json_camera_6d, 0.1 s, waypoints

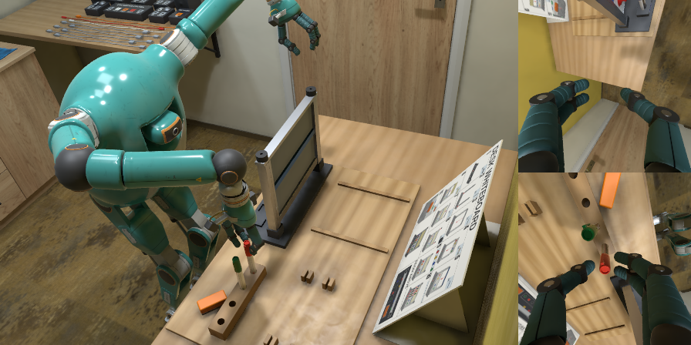R -29 165 1105, 13 75 65, -66 -42 63, 27, tips 0 -23 145, 12 22 146, -12 21 147. L 130 -359 1370, 52 76 38, -71 14 69, 45, tips 0 32 146, 12 -30 146, -12 -30 147. Base. Camera 980, -14 -75 -65
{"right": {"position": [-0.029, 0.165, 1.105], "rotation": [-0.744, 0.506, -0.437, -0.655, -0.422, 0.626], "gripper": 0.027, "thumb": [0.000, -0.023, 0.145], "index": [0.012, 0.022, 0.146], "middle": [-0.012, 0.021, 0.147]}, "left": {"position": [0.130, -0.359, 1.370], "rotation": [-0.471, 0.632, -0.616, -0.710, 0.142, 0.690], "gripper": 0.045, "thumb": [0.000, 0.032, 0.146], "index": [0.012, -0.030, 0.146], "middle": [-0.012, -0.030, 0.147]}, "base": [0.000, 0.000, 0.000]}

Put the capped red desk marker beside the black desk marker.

{"right": {"position": [-0.029, 0.164, 1.104], "rotation": [-0.749, 0.506, -0.428, -0.648, -0.422, 0.634], "gripper": 0.014, "thumb": [0.000, -0.015, 0.145], "index": [0.012, 0.015, 0.147], "middle": [-0.012, 0.013, 0.147]}, "left": {"position": [0.130, -0.359, 1.370], "rotation": [-0.471, 0.632, -0.615, -0.710, 0.142, 0.690], "gripper": 0.045, "thumb": [0.000, 0.031, 0.146], "index": [0.012, -0.030, 0.146], "middle": [-0.012, -0.030, 0.147]}, "base": [0.000, 0.000, 0.000]}
